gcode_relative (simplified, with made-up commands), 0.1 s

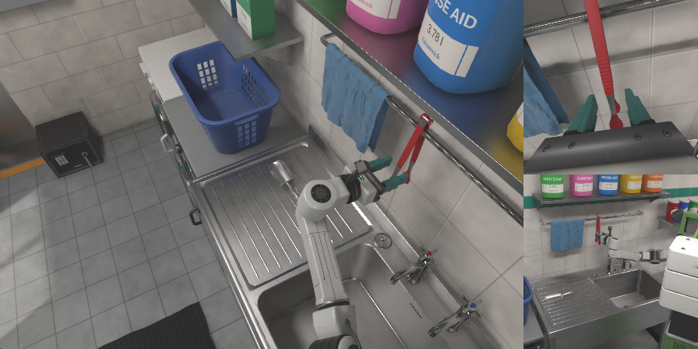R 310 789 1230, 59 80 -10, 81 -59 0, 50. Camera 321 148 1950, -32 53 -78, 88 47 -5

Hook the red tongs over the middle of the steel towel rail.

G91 G1 X-8.0 Y-10.7 Z-1.2
